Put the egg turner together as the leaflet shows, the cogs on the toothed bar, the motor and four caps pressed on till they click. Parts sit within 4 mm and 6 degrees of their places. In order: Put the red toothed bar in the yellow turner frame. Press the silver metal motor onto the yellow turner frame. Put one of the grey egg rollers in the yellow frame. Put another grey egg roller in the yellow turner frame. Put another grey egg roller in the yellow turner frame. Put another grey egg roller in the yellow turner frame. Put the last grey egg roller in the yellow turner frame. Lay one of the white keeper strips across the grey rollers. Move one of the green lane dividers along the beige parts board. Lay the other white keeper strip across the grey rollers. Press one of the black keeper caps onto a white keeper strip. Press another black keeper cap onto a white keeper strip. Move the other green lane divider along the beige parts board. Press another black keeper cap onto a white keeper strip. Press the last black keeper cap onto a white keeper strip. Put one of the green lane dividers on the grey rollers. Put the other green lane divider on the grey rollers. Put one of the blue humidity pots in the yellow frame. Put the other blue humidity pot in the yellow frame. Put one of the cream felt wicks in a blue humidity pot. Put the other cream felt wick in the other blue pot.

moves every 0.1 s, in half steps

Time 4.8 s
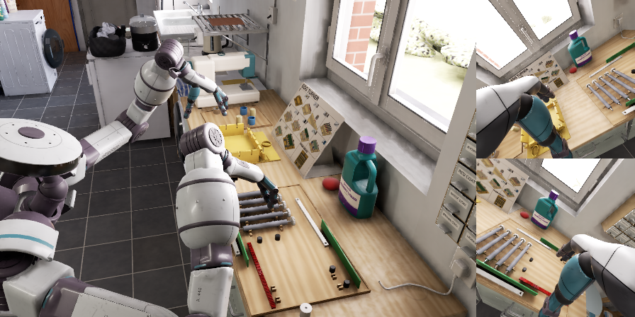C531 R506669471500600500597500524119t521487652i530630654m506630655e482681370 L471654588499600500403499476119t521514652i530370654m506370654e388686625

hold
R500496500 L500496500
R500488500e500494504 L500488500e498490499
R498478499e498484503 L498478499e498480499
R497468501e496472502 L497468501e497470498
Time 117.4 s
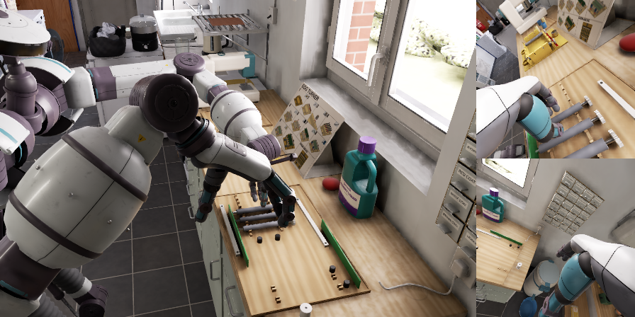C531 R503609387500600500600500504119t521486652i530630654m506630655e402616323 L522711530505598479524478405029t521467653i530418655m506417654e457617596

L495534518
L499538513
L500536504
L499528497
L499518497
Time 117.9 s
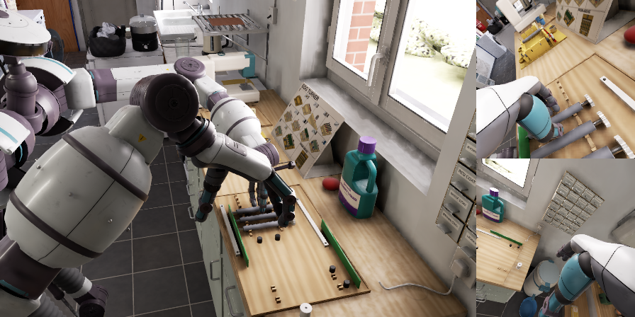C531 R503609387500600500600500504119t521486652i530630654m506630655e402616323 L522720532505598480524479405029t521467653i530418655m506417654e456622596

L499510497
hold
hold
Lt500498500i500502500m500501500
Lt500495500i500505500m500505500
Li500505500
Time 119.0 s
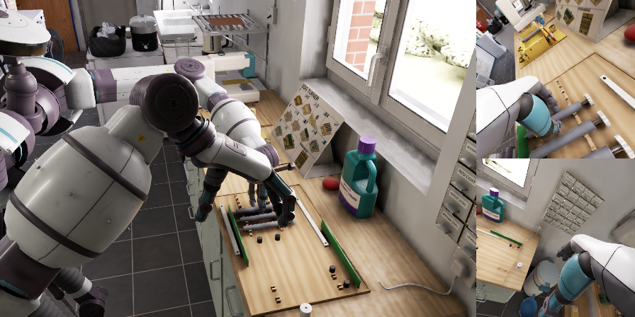C531 R503609387500600500600500504119t521486652i530630654m506630655e402616323 L522720532505598480524479405017t521459653i530422654m505422655e456623596

Lt501491497i500509498m501506498
Lt502486495i499514497m501508497
L500500500t502485495
Lt502485495
hold
Lm500506498
hold
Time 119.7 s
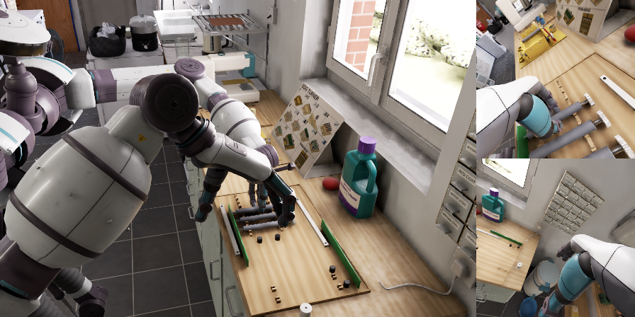C531 R503609387500600500600500504119t521486652i530630654m506630655e402616323 L522720532505598480524479405014t521459653i529425655m506424654e456623596

L501498498
L501490498
L500476500e501480503
L499452509
L495438523502500501500
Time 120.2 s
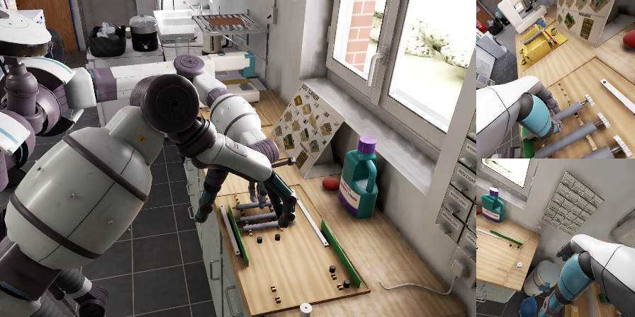C531 R503609387500600501600500504119t521486652i530630654m506630655e402617323 L522714533505598480524479405014t521459653i529425655m506425654e456619597

L492444557504500500500
L489466588506500502500e464474555
L487480608505500503500e459478564
L486484610505500503500e454480563
L484488609506500502500e454486561
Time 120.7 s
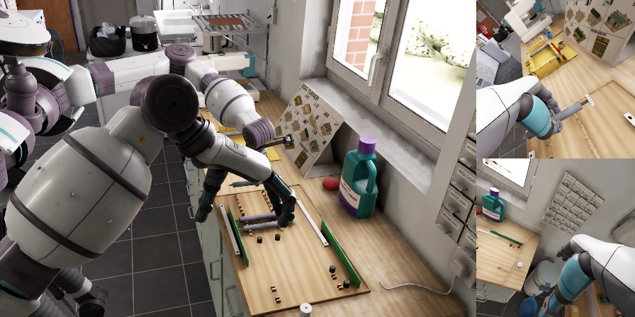C531 R503609387500600500600500504119t521486652i530630654m506630655e402616323 L518706557504599484524484404014t521459653i529425655m506425654e447613611

L488482607506500502500e453484558
L486486607508500503500e453488555
L484486609508500503500e452490552
L486482610506500502500e449486550
L484486609506500502500e451488547
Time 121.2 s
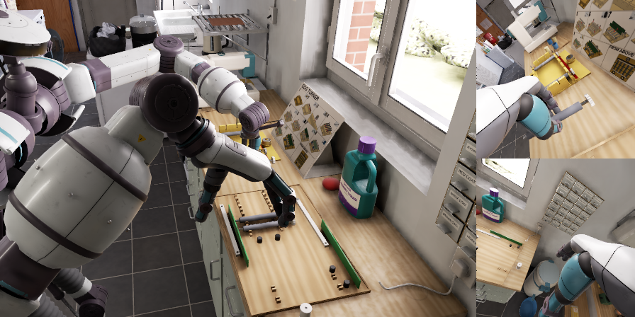C531 R503609387500600501600500504119t521486652i530630654m506630655e402616323 L514702585502599489524489404014t521459653i529425655m506425654e434609626

L486484607508500503500e450490544
L486484607508500503500e452494541
L487482608507500500500t501484495i500511496e452490538
L486486610507500500500
L486484610508500503500
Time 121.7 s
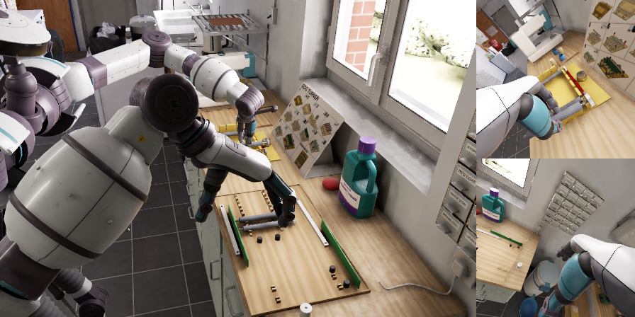C531 R503609387500600501600500504119t521486652i530630654m506630655e402616323 L510698614501600495524495403014t521459653i529426654m506425654e421607636

L486490607508500503500
L486506603506500502500e462502526
L489526595507500500500e471506519
L493550567e487516509
L496564536e503520499
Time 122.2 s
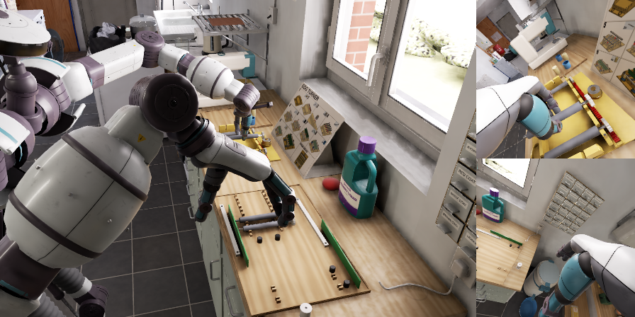C531 R502609387500600500600499504119t521486652i530630654m506630655e402616323 L507704637499600500524500403014t521459653i529426654m506425654e412609642

L500556512e507522497
L499540502e507516497
L499516497
hold
hold
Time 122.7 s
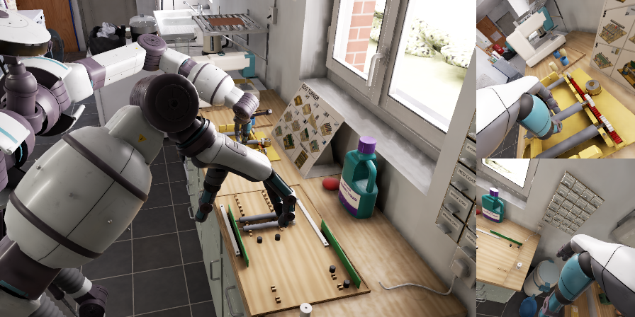C531 R503609387500600500600500504119t521486652i530630654m506630655e402616323 L507711637499600500524500403014t521459653i529426654m506425654e413612642

L500500500
hold
hold
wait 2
L500500500
L500504500
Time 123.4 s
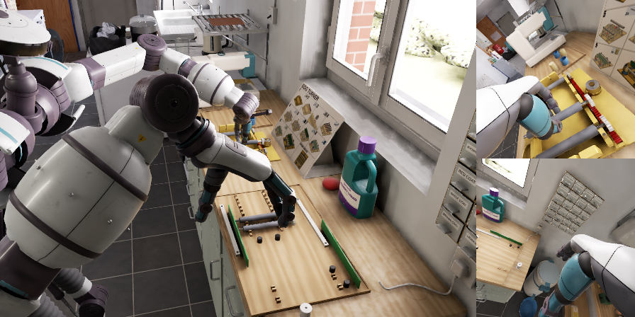C531 R503609387500600500600500504119t521486652i530630654m506630655e402616323 L507711637500600500524500403014t521459653i529426654m506425654e413612642

L499510502500498500500
L501512503501498498500
L501512503
L500510500
L499512502
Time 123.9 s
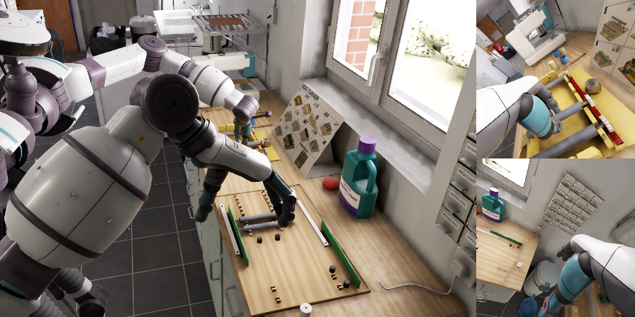C531 R503609387500600500600500504119t521486652i530630654m506630655e402616323 L507714638500600501525500403014t521459653i529426654m506425654e414614641

L500512500
L500512500
L500510500
L500510500
L500510500
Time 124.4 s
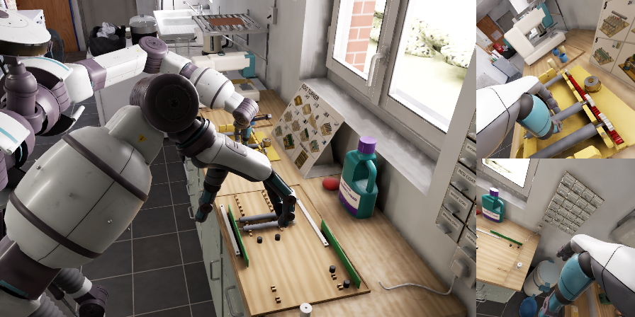C531 R503609387500600500600500504119t521486652i530630654m506630655e402616323 L507717638500600501525501403014t521459653i529426654m506425654e414615641

L500508500
L500506500
hold
L500502500
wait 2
Lt501489497i500507498m500503499
Lt500498500i500502500m500501500
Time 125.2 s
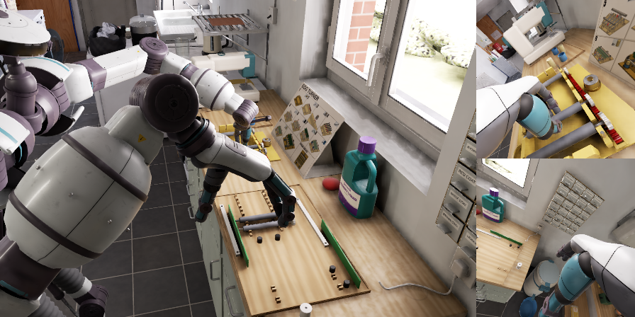C531 R503609387500600500600500504119t521486652i530630654m506630655e402616323 L507718638500600501525501403014t521459653i530425655m506424654e415615641

Lt500501500i500499500m500499500
hold
Lt500500499i500499500m500499500
Lt500501500i500499500m500499500
Lt500503500i500496500m500496500
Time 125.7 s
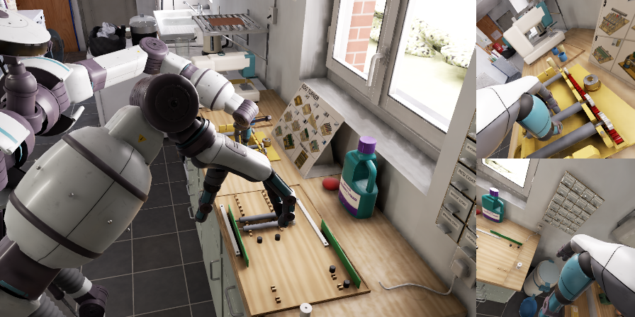C531 R503609387500600500600500504119t521486652i530630654m506630655e402616323 L507718638500600501525501403018t521462653i530423655m506423655e415615641

Lt500503500
Li500498500m500498500
Li500499500m500499500
Li500499500
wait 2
L500490500
L498478499
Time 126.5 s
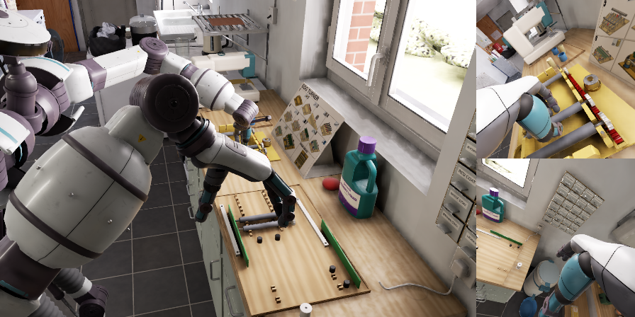C531 R503609387500600500600500504119t521486652i530630654m506630655e402616323 L507718638500600501525501403024t521464653i530419655m506419654e415615641

L498458499
L500444496t501503501i500498500m500498500e492476505
L505440470498500499500e497472501
L509452439496500500500e513478491
L513470413496500500500e528488482
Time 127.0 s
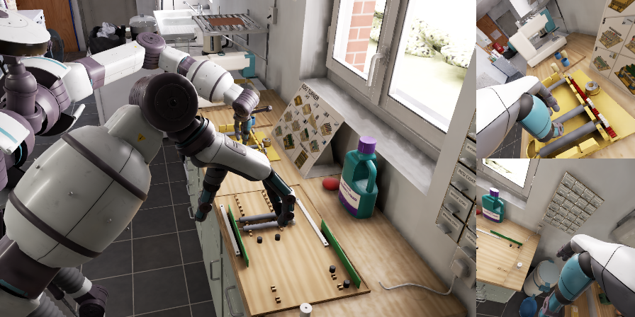C531 R502609387500600500600500504119t521486652i530630654m506630655e402616323 L508705632501600499525499403029t521467654i530418655m506417655e414610641

L517484399496500500500e541494474
L518492395496500500500e547498468
L515494395494500501500e546496465
L515492395493500500500e547496464
L516494394e548498462
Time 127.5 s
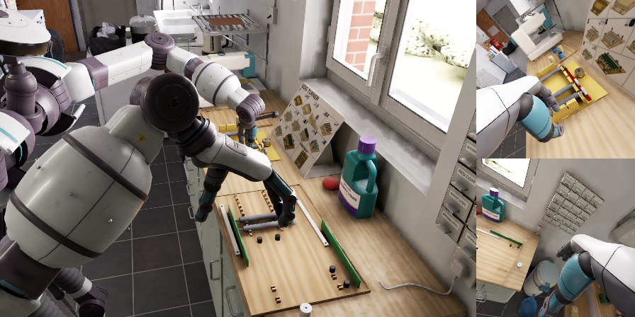C531 R503609387500600500600500504119t521486652i530630654m506630655e402616323 L512702605502600495525495403029t521467654i530418655m506417655e425609634

L515494395494500498500e547500461
L518492395493500500500e546500458
L516490394493500500500e544498457
L513498394494500501500e546502454
L515492395494500498500e549502450
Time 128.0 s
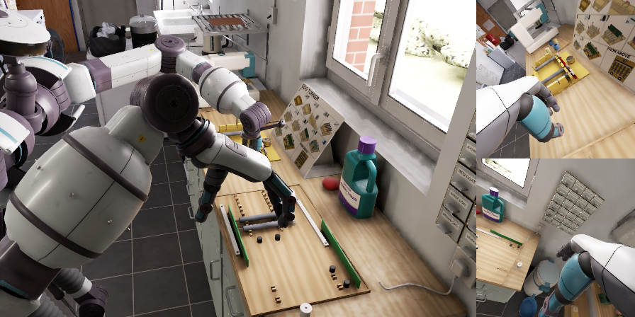C531 R503609387500600500600500504119t521486652i530630654m506630655e402616323 L516701577503600490525490404029t522467654i530418655m506417655e437609622

L518490395494500498500e545500448
L515494395494502498500e544502447
L515490395494502498500e544502443
L513494394494500501500e545504441
L516494394493500500500e545504438
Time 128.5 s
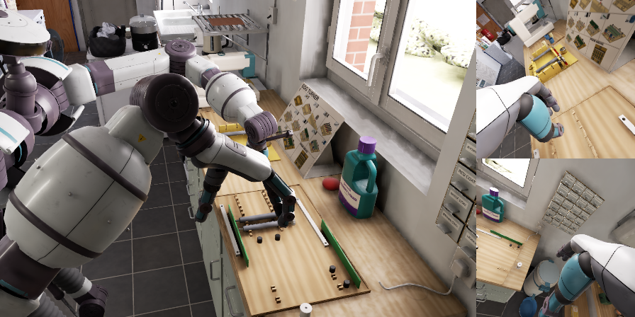C531 R502609387500600500600500504119t521486652i530630654m506630655e402616323 L520698550504599486525485404029t522467654i530418655m506417655e449609608

L518494395494500498500e541504436
L517494397494500498500e538504434
L513508399494500498500e537512431
L511524405
L511544431496500500500
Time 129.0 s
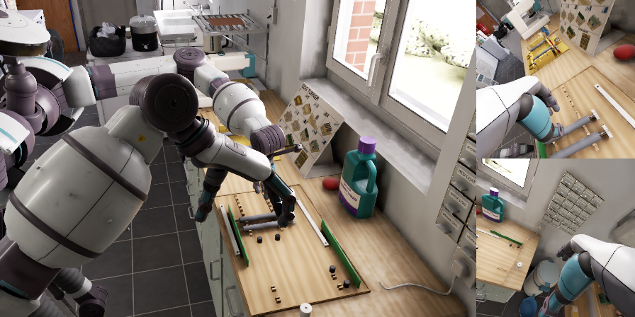C531 R502609387500600500600500504119t521486652i530630654m506630655e402616323 L524700523505598481525481405029t522467654i530418655m506417655e459612590

L507558459
L503552485
L500534496
L501512503
hold
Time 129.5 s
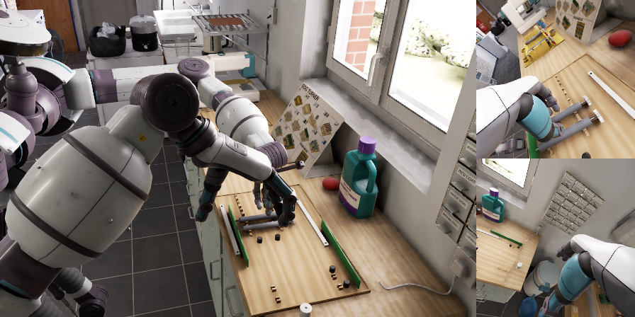C531 R503609387500600500600500504119t521486652i530630654m506630655e402616323 L526710518505598480525479405029t522467654i530418655m506417655e462619585

hold
hold
L500502500
hold
hold
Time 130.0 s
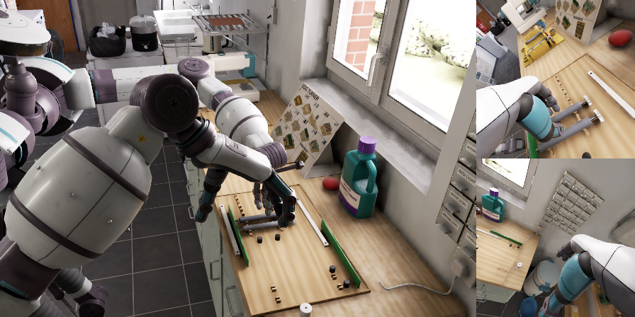C531 R503609387500600500600500504119t521486652i530630654m506630655e402616323 L525710518505598480524479405029t522467654i530418655m506417655e462619585

hold
L498504503
L497512508e498498506
L495526516e495504511
L495534518
L496536514499500497500
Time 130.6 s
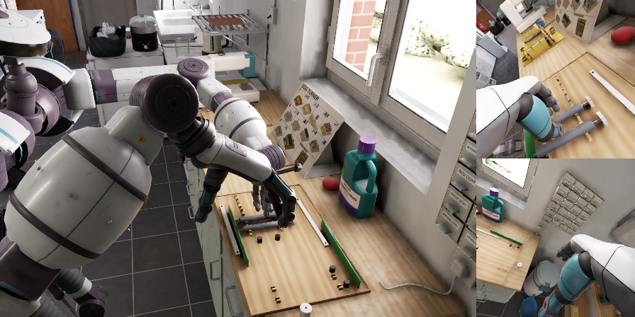C531 R503609387500600501600500504119t521486652i530630654m506630655e402616323 L525715520505598480524479405029t522467654i530418655m506417655e461620587

L497532505
L501526498
L502518497
L499512497
hold
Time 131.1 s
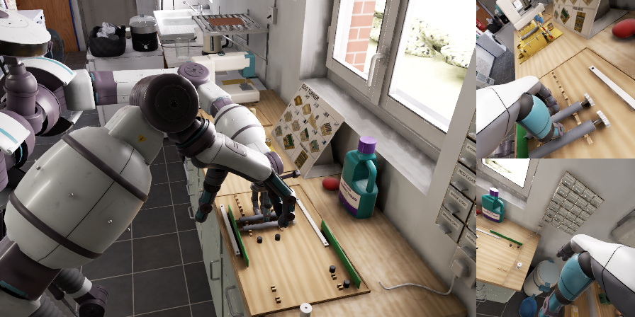C531 R503609387500600500600500504119t521486652i530630654m506630655e402616323 L524721521506598480524479405029t522467654i530418655m506417655e461624587

L500500500
Lt500497500i500502500m500502500
Lt500493500i500505500m500505500
Li500505500m500505500
Lt500494500i500506500m500505500
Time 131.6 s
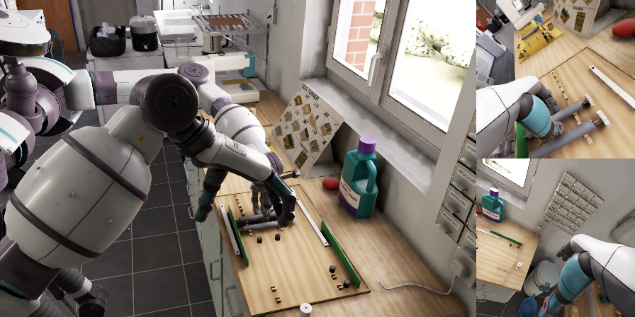C531 R503609387500600500600500504119t521486652i530630654m506630655e402616323 L524721521506598480524479405020t522462654i530422655m506421655e461624587

Lt500495500i500506500m500505500
Lt500499499i500501499m500501499
Lt500492497i500505498m500502498
Lt501485495i500508497m500504498
Lt502482494i500511496m500505498
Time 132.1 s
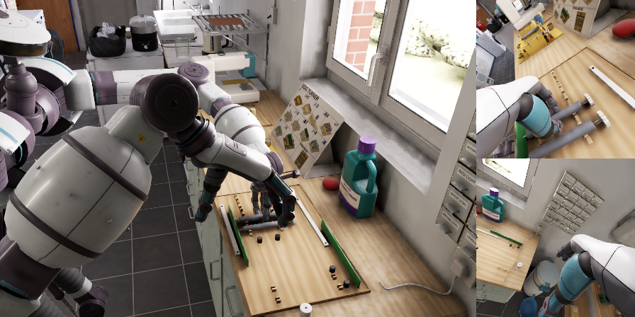C531 R503609387500600500600500504119t521486652i530630654m506630655e402616323 L524721521506598480524479405015t522459653i530424654m506423654e461624587

Lm500506498
hold
hold
L500488500
L499474502
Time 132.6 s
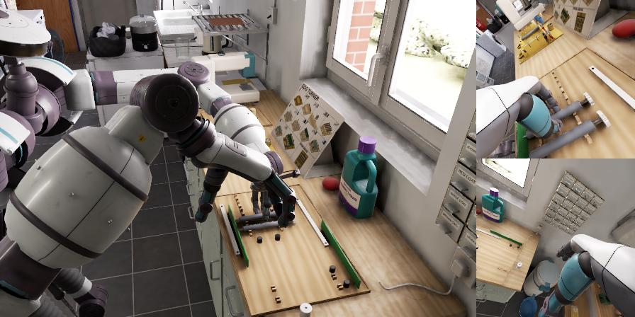C531 R503609387500600500600500504119t521486652i530630654m506630655e402616323 L524719521506598480524479405014t522458653i530424654m505423654e461624587

L499452509e497468512
L496440524502500501500
L492446557503500502500
L485468590503500502500
L483484608503500502500e459480574
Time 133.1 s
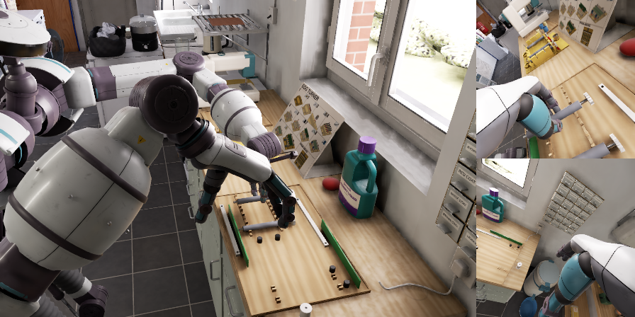C531 R503609386500600501600500504119t521486652i530630654m506630655e402616323 L522708534505598482524481405014t522458653i530424654m505423654e456616596

L485486612505500503500e457478570
L486486610506500502500e457480567
L484490609506500502500e455486566
L483488608506500502500e452488564
L484486609506500502500e449486560
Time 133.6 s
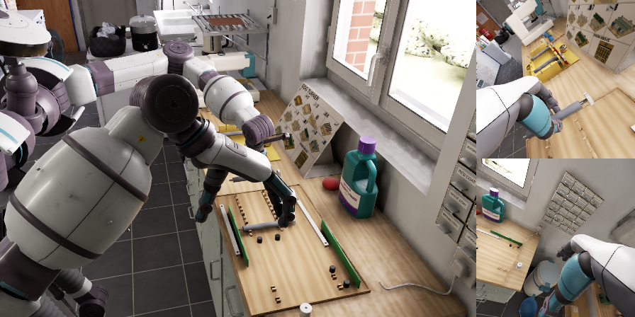C531 R503609387500600501600500504119t521486652i530630654m506630655e402617323 L518705563504599486524486404014t522458653i530424654m505423654e444612614

L482488610506500502500e449488557
L482490610505500503500e447490556
L483488611506500502500e446490553
L484486609506500502500e447490549
L483488608506500502500e449492546
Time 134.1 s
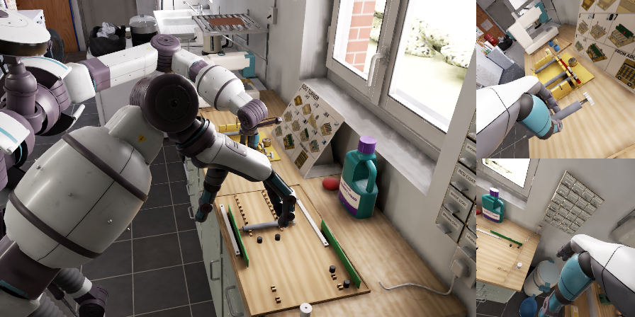C531 R503609387500600501600500504119t521486652i530630654m506630655e401616323 L513701592502600490524490403014t522458653i530424654m505423654e431609629

L483488608506500502500e448494543
L482490610506500502500e447496542
L486484610506500502500e446496539
L484488609506498502500e448498536
L483490608506498502500e451498532
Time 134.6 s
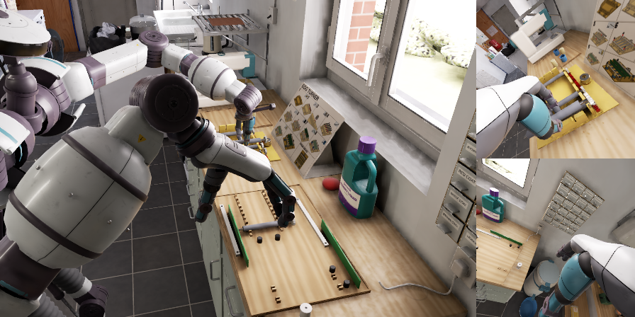C531 R503609387500600501600500504119t521486652i530630654m506630655e402616323 L509699620501600495525495403014t522458653i530424654m505423654e417608639

L483488608507500500500e449496531
L484490609e454498527
L484508606506500502500e459506523
L484530595506500502500e473512516
L491554566e488520507
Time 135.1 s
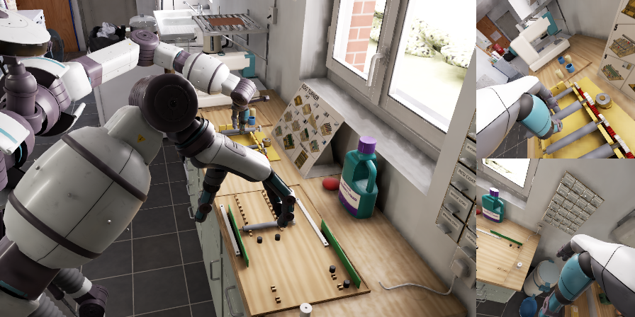C531 R502609387500600500600500504119t521486652i530630654m506630655e402616323 L504701647499600499525499403014t522458653i530424654m505423654e406609645

L496564536e503522499
L500558512
L499540502
L501516498
hold
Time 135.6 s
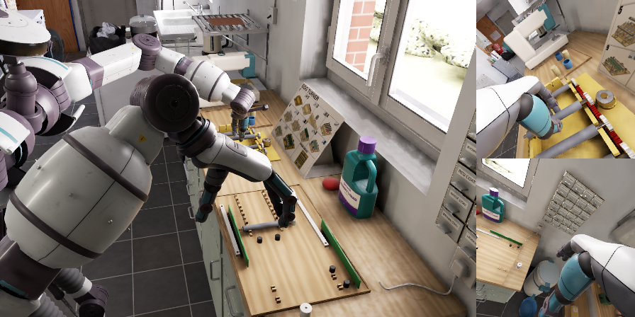C531 R503609387500600500600500504119t521486652i530630654m506630655e402616323 L504712650499600500525500403014t522458653i530424654m505423654e407613645

hold
hold
hold
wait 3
L500502500
L500508500t501485496i499511497
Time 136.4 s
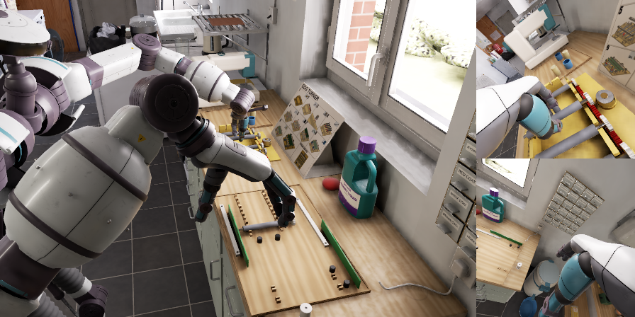C531 R503609387500600500600500504119t521486652i530630654m506630655e401616323 L504712650500600500525500403014t522458653i530424654m505423654e407613645

L501512498
L501512498
L501510498
L500512500
L500512500
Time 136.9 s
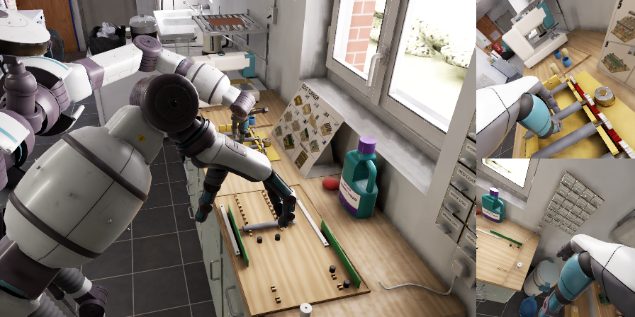C531 R503609387500600500600500504119t521486652i530630654m506630655e401616323 L504715649500600500525500403014t522459653i529424654m505424654e408614644

L500512500
L500510500
L500510500
L500510500
L500508500
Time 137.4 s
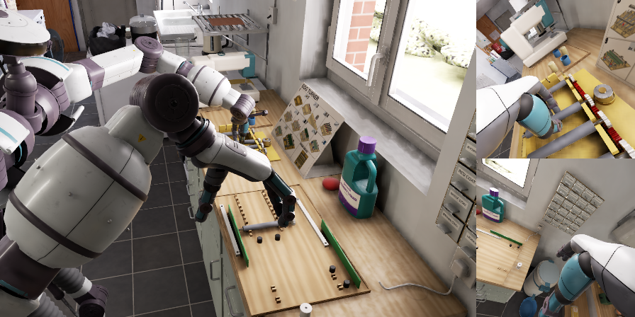C531 R503609387500600500600500504119t521486652i530630654m506630655e401616323 L504718650500600500525500403014t521459653i529424654m505424654e409616644

L498508499
L498506499
L500504500
L500502500
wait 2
Lt501490497i500507498m501504498
Lt500498500i500502500m500501500
Lt500501500i500499500m500499500
hold
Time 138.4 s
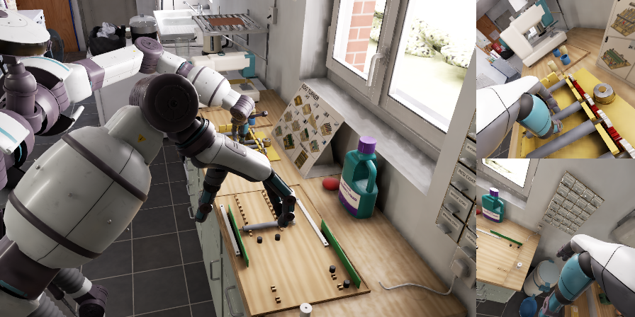C531 R502609387500600500600500504119t521486652i530630654m506630655e401616323 L504719649500600500525500403017t521460653i529423655m505423654e409616644

Lt500501500i500499500m500499500
Li500499500m500499500
Lt500503500i500497500m500496500
Lt500503500i500496500
Lt500503500i500498500m500498500
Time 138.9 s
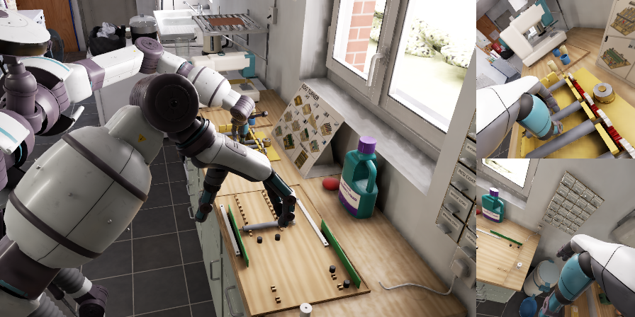C531 R503609387500600500600500504119t521486652i530630654m506630655e401616323 L504719649500600500525500403023t521463653i529420655m505419654e409616644

Lm500501500
Lm500501500
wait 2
L500490500
L500476500e499486502
L500456500e492478505
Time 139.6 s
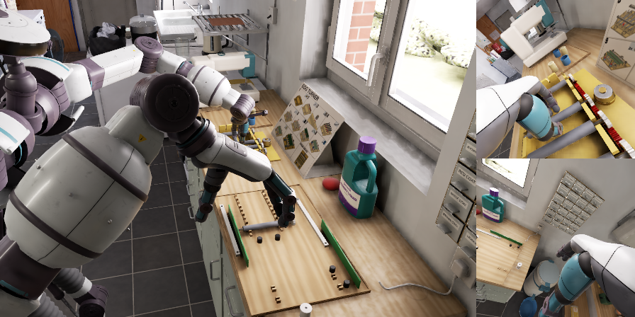C531 R503609387500600500600500504119t521486652i530630654m506630655e402616323 L504717649500600500525500403024t521464653i529419655m505419654e409615644

L500440496t500502500i500499500m500499500e492476505
L505430477t500503500i500498500m500498500
L507434452
L511458424
L516484401501500503500e542490475
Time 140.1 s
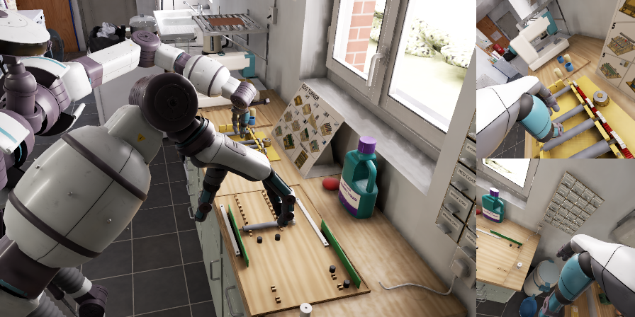C531 R502609387500600500600500504119t521486652i530630654m506630655e402616323 L505702641500600500525500403029t521467653i529417655m505417654e408610644

L520498392e558492466
L520500392e556494465
L517500392e554500464
L518500390e555498459
L517500392e557500456
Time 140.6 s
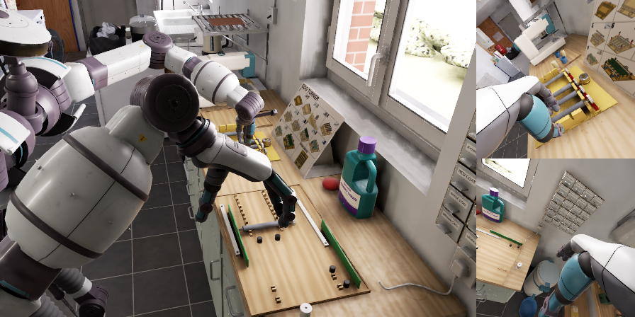C531 R503609387500600500600500504119t521486652i530630654m506630655e402616323 L510701613500600501525501403029t521467653i529417655m505417654e423608635

L518502390e556500453
L518502390e558502451
L520500392e558502447
L517502392e554504447
L517498392498500499500e554502442
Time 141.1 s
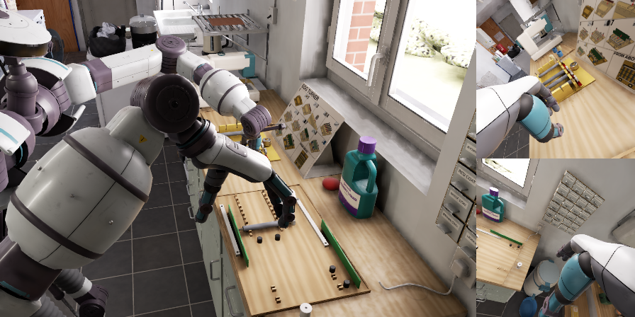C531 R503609387500600500600500504119t521486652i530630654m506630655e402616323 L515701584499600500525501403029t521467653i529417655m505417654e438609622

L517500392e555504438
L516502394e555508433
L520498392e553506429
L518500390e550508425
L516504391e550494418
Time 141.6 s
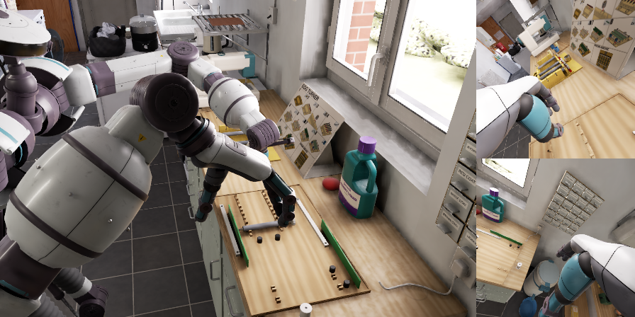C531 R503609387500600500600500504119t521486652i530630654m506630655e402616323 L520701556500600500525500403029t521467653i529417655m505417654e452611604

L517500392e550480411
L519498393e546486411
L517500392e541498410
L517500392e537484402
L517500392e535484399
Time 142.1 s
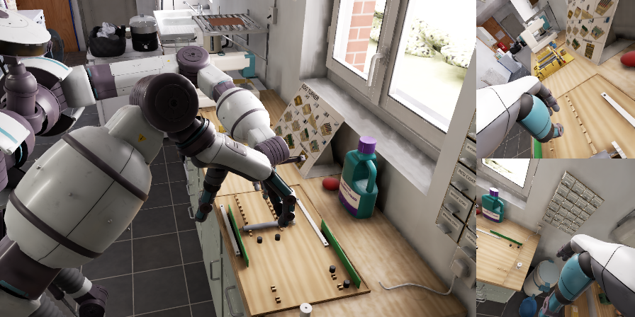C531 R503609387500600500600500504119t521486652i530630654m506630655e402616323 L525702528500600500525500403029t521467653i529417655m505417654e463607580

L519500393e530498402
L517508397e525516409
L514526416
L509542442
L504544472
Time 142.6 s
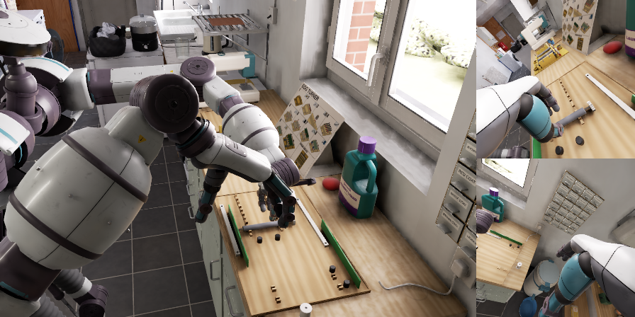C531 R503609386500600500600500504119t521486652i530630654m506630655e402616323 L528706505499600500525501403029t521467653i529417655m505417654e469612558

L504530491
L500516500
L499506502
hold
hold
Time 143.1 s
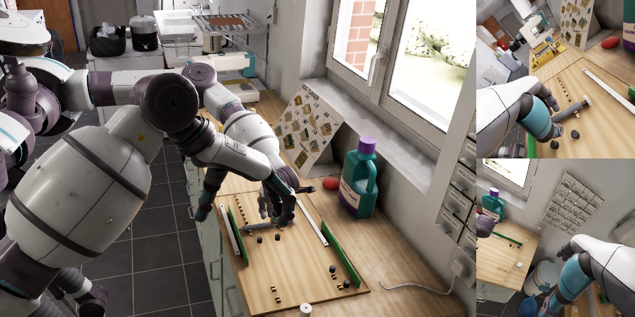C531 R502609387500600500600500504119t521486652i530630654m506630655e402616323 L529711504500600500525500403029t521467653i529417655m505417654e470614557

hold
hold
hold
L498504506
L497510512
